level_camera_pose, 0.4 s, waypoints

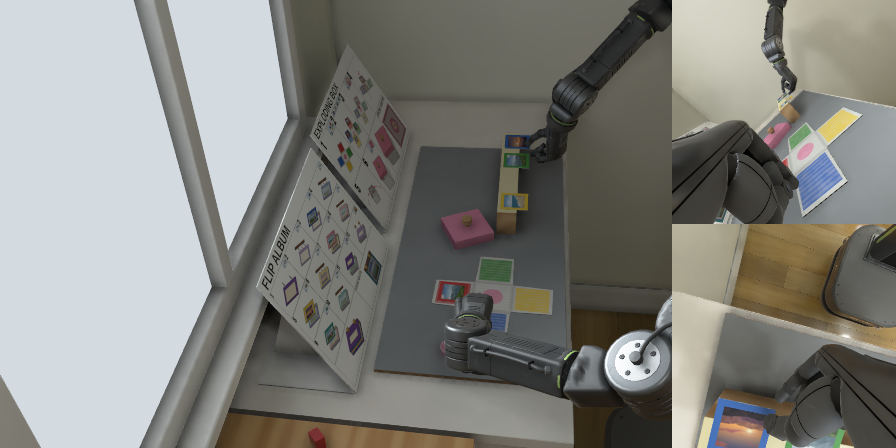R 344 1069 1530, -65 54 53, 42 84 -35, 7, tips 13 25 104, 13 52 106, 5 37 63, -8 34 55, -18 33 50. L 158 1075 1004, 9 91 40, -21 41 -89, 0, tips 17 -37 67, 15 -38 104, 5 -37 63, -9 -34 55, -19 -32 50. Base. Camera 1901, -6 63 77, 100 10 0
R586767632435554553542584465007t500500500i500500500m500500500r500500500l500500500 L540769501509591540479541411000t500500500i500500500m500500500r500500500l500500500 B500500500

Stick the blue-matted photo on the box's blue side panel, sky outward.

R583767635435554553542584465000t500505500i501491499 Lt501499501i500499500r500501501l500500501
